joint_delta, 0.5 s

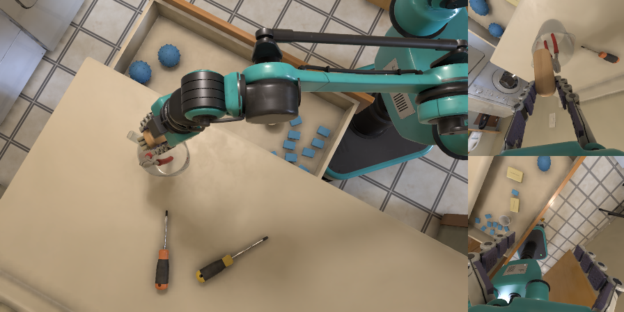R joints 14 8 95 0 90 6, 496 -296 1135, 0 0 -100, -34 -94 0, 116. L joints -13 49 76 -5 61 -153, 823 8 1159, 49 -4 -87, -17 97 -14, 39. Torso joints 124. Camera 703 182 1951, -4 -11 -99, -96 29 0

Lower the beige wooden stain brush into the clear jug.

R500500500500501500500 L504509497499499475491
